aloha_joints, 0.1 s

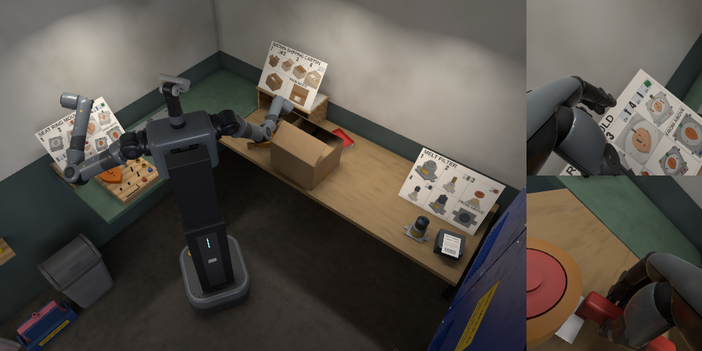R joints 13 40 23 57 65 -77 -77, 483 -577 62, 1 -1 -100, 78 63 0, 16, tips 17 29 124, 25 62 125, 6 61 124, -13 41 58. L joints -3 66 26 125 59 -79 26, 515 446 438, 16 1 -99, -98 -8 -16, 96, tips 17 13 122, 29 -105 124, 6 -107 124, -18 -107 121. Torso joints 836. Base. Camera -1260 22 1694, 63 -19 -75, -31 -95 -2
[-0.060, 1.150, 0.449, 2.176, 1.035, -1.384, 0.447, 1.00, 0.017, 0.013, 0.122, 0.029, -0.105, 0.124, 0.006, -0.107, 0.124, -0.018, -0.107, 0.121, 0.228, 0.693, 0.409, 1.002, 1.136, -1.349, -1.344, 0.17, 0.017, 0.029, 0.124, 0.025, 0.062, 0.125, 0.006, 0.061, 0.124, -0.013, 0.041, 0.058, 0.836, 0.000, 0.000, 0.000]

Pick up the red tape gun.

[-0.061, 1.149, 0.450, 2.175, 1.034, -1.383, 0.445, 1.00, 0.017, 0.013, 0.122, 0.029, -0.106, 0.124, 0.006, -0.107, 0.125, -0.018, -0.107, 0.121, 0.152, 0.684, 0.441, 1.192, 1.134, -1.415, -1.236, 0.01, 0.020, 0.058, 0.112, 0.024, 0.045, 0.119, 0.006, 0.049, 0.118, -0.013, 0.042, 0.056, 0.836, 0.000, 0.000, 0.000]
